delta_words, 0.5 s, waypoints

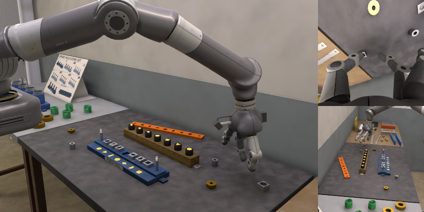R 280 439 873, 12 99 2, -14 -1 99, 42, tips 0 -34 176, 30 124 157, 0 32 178, -30 125 157. Camera 1382, 0 29 96, 100 0 0

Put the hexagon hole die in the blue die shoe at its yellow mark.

R right 45 down 22 near 26 ccw 23 tipright 1 close 1t500500500i500500500m500500500r500500500
